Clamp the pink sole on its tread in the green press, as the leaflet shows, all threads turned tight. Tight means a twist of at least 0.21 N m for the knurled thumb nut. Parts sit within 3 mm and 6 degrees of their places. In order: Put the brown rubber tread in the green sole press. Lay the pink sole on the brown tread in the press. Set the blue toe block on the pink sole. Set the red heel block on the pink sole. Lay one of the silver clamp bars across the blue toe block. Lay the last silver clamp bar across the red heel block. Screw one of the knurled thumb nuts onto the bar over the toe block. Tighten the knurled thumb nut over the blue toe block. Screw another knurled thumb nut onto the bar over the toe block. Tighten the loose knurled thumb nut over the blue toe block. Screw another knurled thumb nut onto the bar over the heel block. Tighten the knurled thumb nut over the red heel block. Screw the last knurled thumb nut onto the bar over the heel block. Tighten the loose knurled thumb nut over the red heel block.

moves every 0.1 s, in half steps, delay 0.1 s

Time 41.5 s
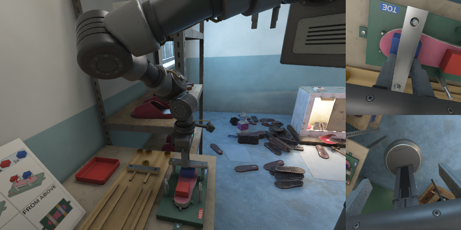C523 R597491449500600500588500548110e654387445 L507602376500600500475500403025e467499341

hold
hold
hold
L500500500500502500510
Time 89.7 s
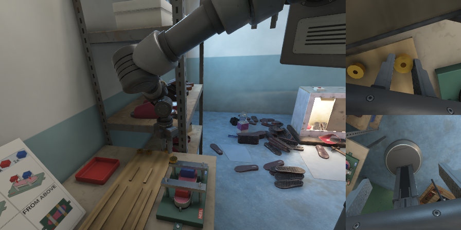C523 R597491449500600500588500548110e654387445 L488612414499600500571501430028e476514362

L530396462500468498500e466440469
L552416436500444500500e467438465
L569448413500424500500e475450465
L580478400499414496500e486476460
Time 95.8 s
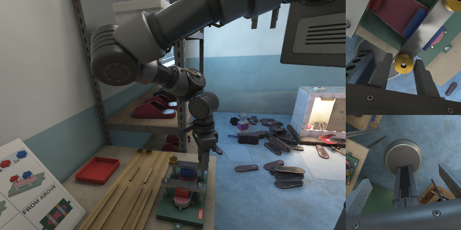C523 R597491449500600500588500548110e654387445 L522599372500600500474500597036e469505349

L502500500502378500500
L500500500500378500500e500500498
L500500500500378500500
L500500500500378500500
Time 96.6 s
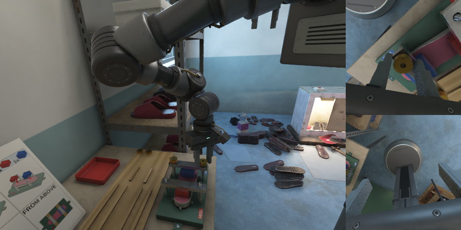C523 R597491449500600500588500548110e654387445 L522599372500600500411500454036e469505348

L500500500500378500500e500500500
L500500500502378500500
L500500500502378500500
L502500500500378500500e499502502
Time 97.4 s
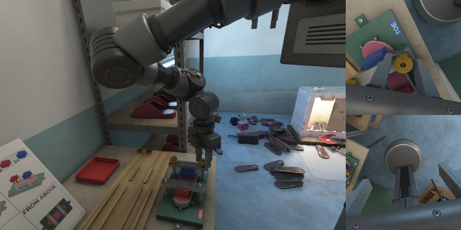C523 R597491449500600500588500548110e654387445 L522599372500600500564500423036e470506347

L500500500500380500500
L500500500500380498500
L500500500500386498483
L500500500500424500500
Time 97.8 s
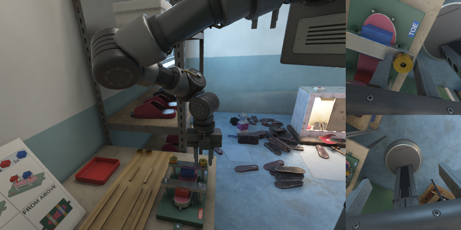C523 R597491449500600500588500548110e654387445 L522599372500600500600500500036e470506347

L500500498500476500500
L500500498500542500500e499496502
L500500498500594502500
L500500498500620502500
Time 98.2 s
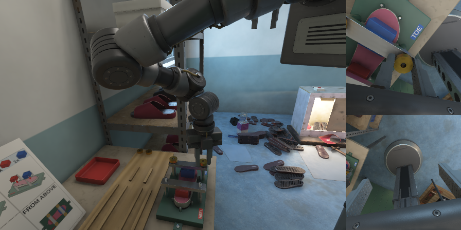C523 R597491449500600500588500548110e654387445 L522599372500600500600500500028e470506346

L500500498500624500500e501496506
L500500498500624502500
L500500498500622502500
L500500498500622502500
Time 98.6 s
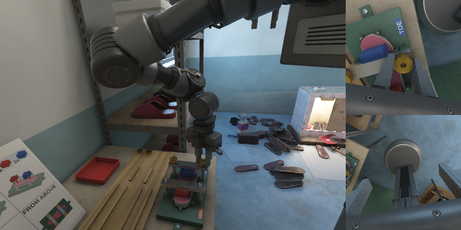C523 R597491449500600500588500548110e655387444 L522599372500600501563500422028e469506347

L500500498500624502500
L500500498500624502500e500496508
L500500498500624502500
L500500498500624502500
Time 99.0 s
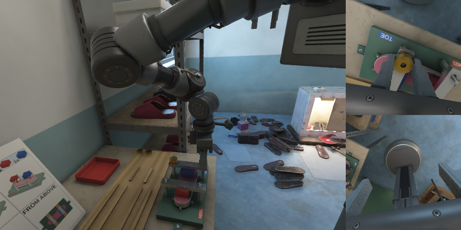C523 R597491449500600500588500548110e655387444 L522599372500600500479500402028e469506347

L500500498500624502500
L500500498500624500500
L500500498498626500500e500496506
L500500498499624502500
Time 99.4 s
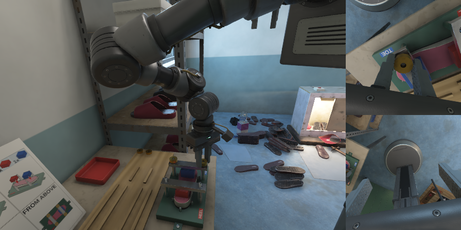C523 R597491449500600500588500548110e655387444 L522599372500600501410501456028e469506347

L500500498500622502500
L500500498500624502500e499498504
L500500498500624502500
L500500498500624502500
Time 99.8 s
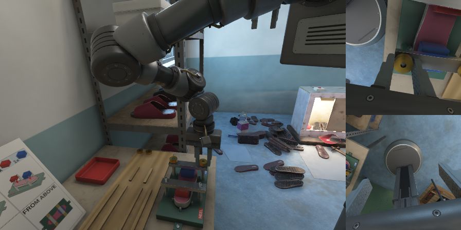C523 R597491449500600500588500548110e654387445 L522599372500600501409500542028e469505348

L500500498500624502500
L500500498500622502500e502496508
L500500498500624502500
L500500498500624502500
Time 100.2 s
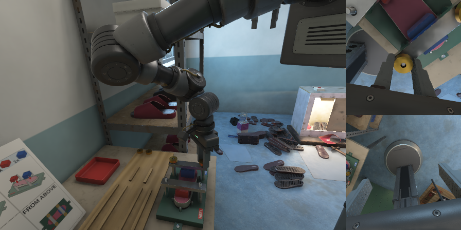C523 R597491449500600500588500548110e655387444 L522599372500600501476499597028e469505349

L500500498500616500500
L500500498500576500500
hold
hold
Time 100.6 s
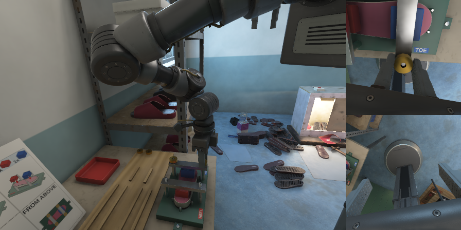C523 R597491449500600500588500548110e654387445 L522599372500600501541499591028e469505348

hold
L500500498500498500510
L500500498500488500508
L500500498500448500500
L500500500500404500500e500498506
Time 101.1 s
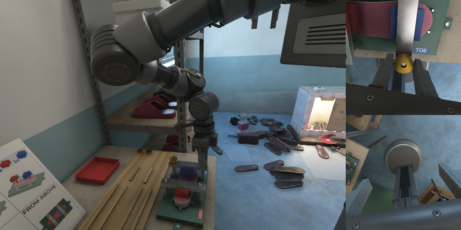C523 R597491449500600500588500548110e654387445 L522600372500600500535500594038e469505348

L500500502500380500500
L500500502500376500500
L502500500500376500500
L502500500500378500500
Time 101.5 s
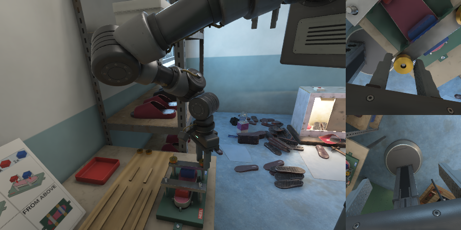C523 R597491449500600500588500548110e654387444 L522600372500600500453500588036e469505349

L500500500502376500500e500498500
L500500500502378500500
L500498500500376500500
L500498500500378498500
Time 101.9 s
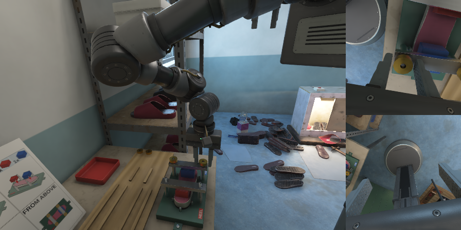C523 R597491449500600500588500548110e654387445 L522600372500600501402500519036e469505348

L500500502500378498500
L500500500500378500500e500500500
L500500500500378500500
L500500500500378500500
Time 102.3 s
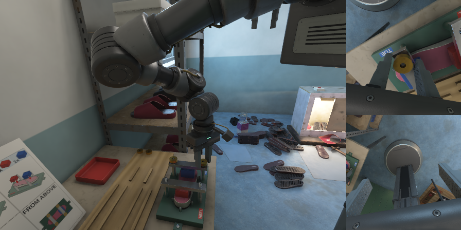C523 R597491449500600500588500548110e654387445 L522599372500600500424500435036e469506348

L500500500500376500500
L500500500500378500500e499500502
L502500500500378500500
L502500500500376500500
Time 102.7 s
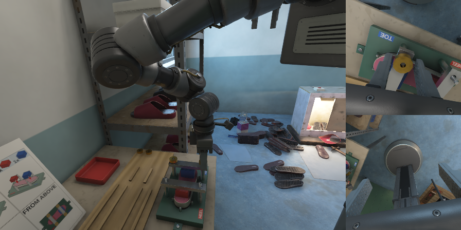C523 R597491449500600500588500548110e654387445 L522600372500600500502500400036e470506347

L500500500500378500500
L500500500500378500500e498500499
L500500500502376500500
L500500500502378500500
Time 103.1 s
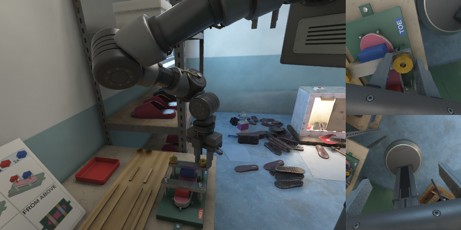C523 R597491449500600500588500548110e654387445 L522600372500600500579501439036e470507347

L500498500500376498500e498498500
L500498500500386498483
L500500500500424500500
L500500500500476500500
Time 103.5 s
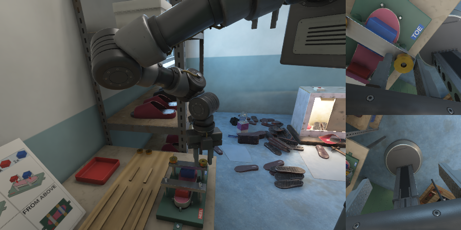C523 R597491449500600500588500548110e655387444 L522600372500600500598500518036e470507347

L500500500500542500500
L500500500500594500500
L500500498500618500500e501494504
L500500498500624500500
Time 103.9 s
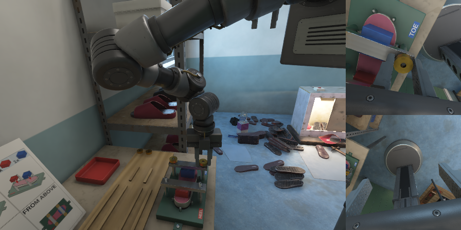C523 R597491449500600500588500548110e655387444 L522600372500600501598500480029e470507346

L500500498500624502500
L500500498500622502500
L500500498500622502500
L500500498500624502500e500496508
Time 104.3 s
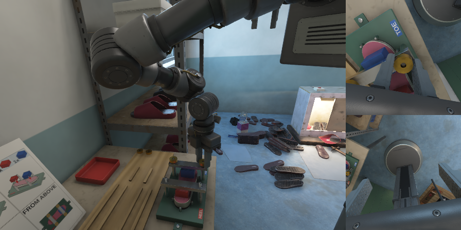C523 R597491449500600500588500548110e654387445 L522600372500600500546500411029e470506347

L500500498500626502500
L500500498500626502500
L500500498500624502500
L500500498500622502500
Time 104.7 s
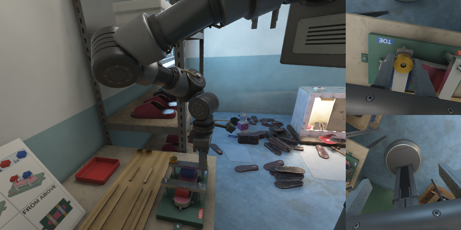C523 R597491449500600500588500548110e654387445 L522600372500600500458500409029e469506348

L500500498500622502500e499496504
L500500498500624502500
L500500498500624500500
L500500498500624500500
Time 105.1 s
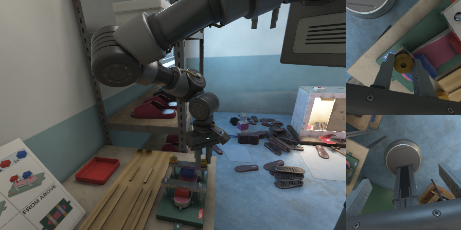C523 R597491449500600500588500548110e654387445 L522600372500600501403500476029e469505348

L500500498500624502500e500498508
L500500498500624502500
L500500498500624502500
L500500498500622502500
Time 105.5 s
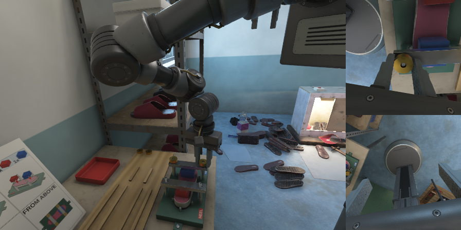C523 R597491449500600500588500548110e655387444 L522600372501600501421500561029e469505348

L500500498500624502500
L500500498500624502500e500496508
L500500498500622502500
L500500498500614502500
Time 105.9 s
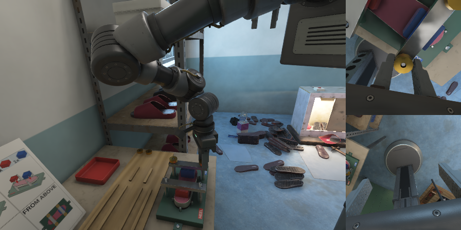C523 R597491449500600500588500548110e655387444 L522600372501600500498500600029e469505349

L500500498500574502500
hold
L500500498500506500500
hold
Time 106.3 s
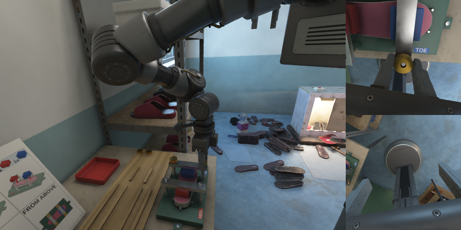C523 R597491449500600500588500548110e655387444 L522600372500600500541500591029e469505349

hold
L500500498500496500510
L500500498500488500507
L500500498500448500500
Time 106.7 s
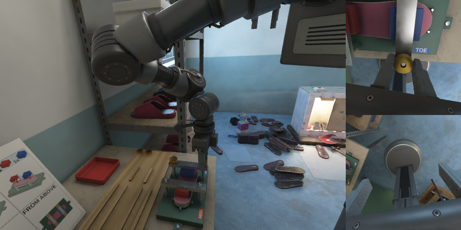C523 R597491449500600500588500548110e655387444 L522600372500600500540500592030e469505349

L500500500502404500500
L502500501500382500500e500500502
L502500501500376500500
L500500502500378500500
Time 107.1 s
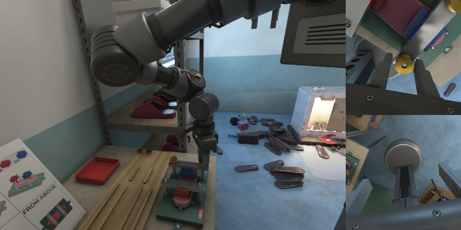C523 R597490448500600500588500548110e654387445 L522600372500600500473500596036e469505348

L500500500500378500500e498500500
L500498500502378500500
L500498500502376500500
L500500500500378500500
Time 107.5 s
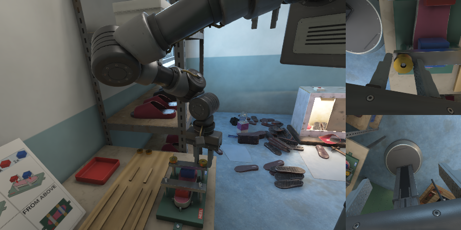C523 R597491449500600500588500548110e654387445 L522600372500600501408500540036e469505348

L500500500500378500500
L500500500500378500500e499498504
L500500500500378498500
L500500500500378498500
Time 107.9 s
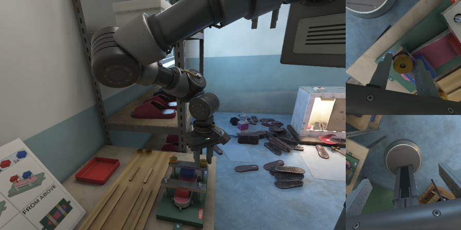C523 R597491449500600500588500548110e654387445 L522600372500600500412500453036e469506348

L500500500500378500500
L500500500500378500500
L502500500500378500500e499500502
L502500500500378500500
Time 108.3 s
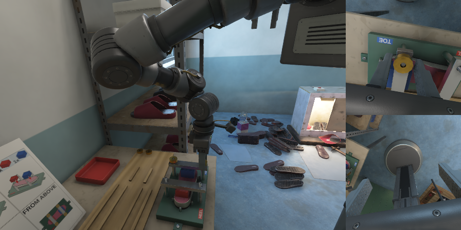C523 R597491449500600500588500548110e654387445 L522600372500600500480500402036e470506347

L500500500500376500500
L500500500500376500500
L500500500500378500500
L500498500500378500500e498500500
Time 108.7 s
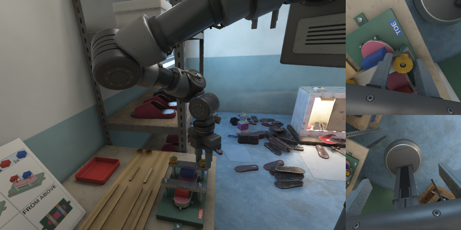C523 R597491449500600500588500548110e654387445 L522600372500600500564500423036e470507347

L500500500500386498483
L500500500500426500500
L500500500500476500500
L502500500500542500500
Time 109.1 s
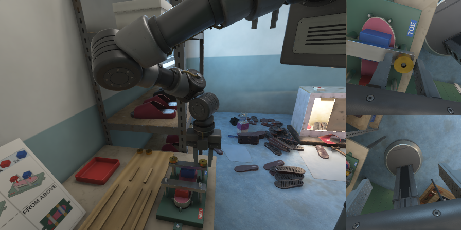C523 R597491449500600500588500548110e654387445 L522600372500600500598500478036e470507347

L500500500500594500500e499494504
L500500500500620500500
L500500500500622500500
L502500500500622500500
